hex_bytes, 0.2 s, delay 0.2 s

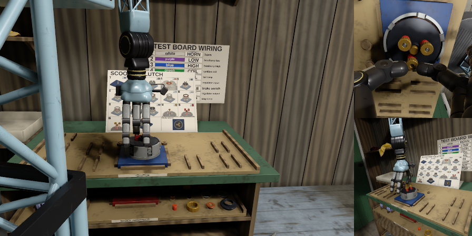R -125 292 834, 0 100 0, 14 0 -99, 12, tips 0 -20 158, 30 99 175, 0 15 160, -30 99 175. Camera 405, 1 28 96, 100 -4 0

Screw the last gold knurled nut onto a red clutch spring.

7F77F280180380BD83FFF8008008008007DD80E8008008008007DD80E
